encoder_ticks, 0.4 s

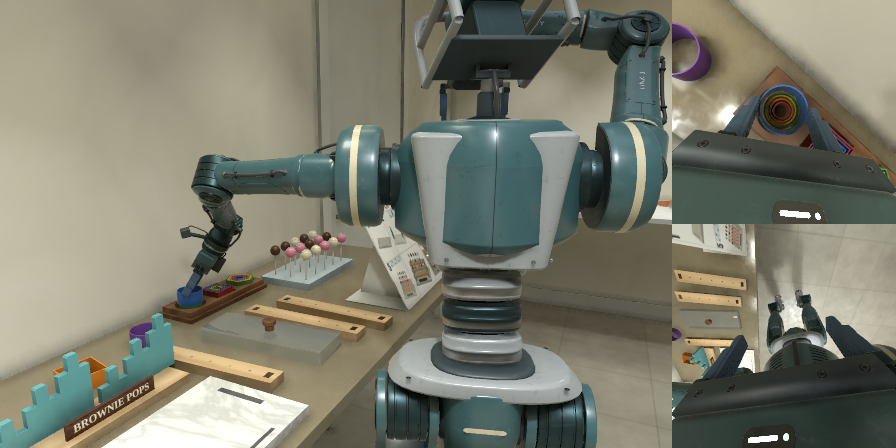R joints 141 15 -90 95 -39 98 -97, 288 2 501, 0 0 -100, 0 -100 0, 110. L joints 85 77 -118 67 -114 63 105, 361 718 74, -11 52 -84, 98 19 -1, 66. Torso joints 480. Base. Camera -854 98 527, 96 17 -21, 17 -98 -2
3657,2217,1018,3123,1602,3160,946,110,3011,2926,709,2806,756,2770,3243,66,480,0,0,2048

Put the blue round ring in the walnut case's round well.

3657,2218,1018,3123,1602,3160,946,110,2992,2917,706,2796,761,2752,3251,63,480,0,0,2048
